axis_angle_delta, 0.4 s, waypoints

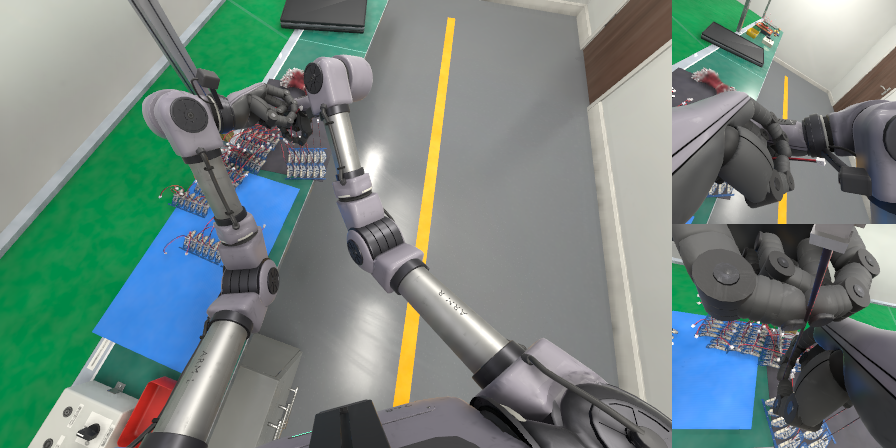R 647 10 227, -19 30 -93, 79 62 4, 0, tips 15 39 108, 21 51 109, 5 44 65, -12 41 58, -27 38 53. L 611 -15 339, -24 -87 -43, -97 19 15, 0, tips 15 -40 108, 21 -49 109, 5 -45 64, -12 -42 57, -28 -40 52. Base. Camera 215 -12 700, 35 -8 -93, -21 -98 0

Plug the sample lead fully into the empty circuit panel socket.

right thumb: 0.1 0.4 -0.2; index: 0.0 -0.3 -0.3; middle: 0.0 0.0 0.0; ring: 0.0 0.0 0.0; little: 0.0 0.0 0.0
left thumb: 0.0 0.4 0.0; index: 0.0 -0.5 0.0; middle: 0.0 0.0 0.1; ring: 0.0 0.1 0.1; little: 0.0 0.0 0.0
base: 0.0 0.0 0.0
